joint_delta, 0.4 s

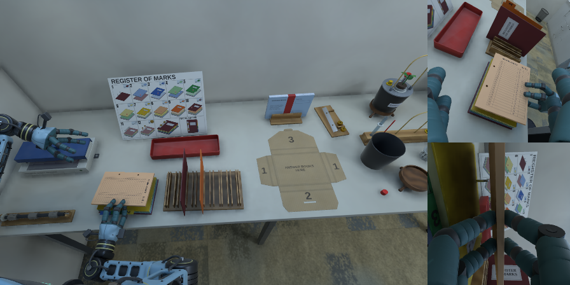R joints 21 22 -94 98 -70 -88 104, 404 -22 79, 100 0 0, 0 0 100, 1, tips 19 -8 130, 19 9 131, -19 9 131, -19 -8 130. L joints 42 21 -12 75 -94 97 -127, 553 118 240, -1 -87 -49, -87 -24 43, 112, tips 19 66 131, 19 -66 131, -19 -66 131, -19 66 131. Torso joints 740. Base. Camera 106 -427 909, 58 6 -81, 6 -100 -3

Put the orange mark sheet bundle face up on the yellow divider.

R492506515518548520483499t500527483i500456460m500457460r500541463 B500500500
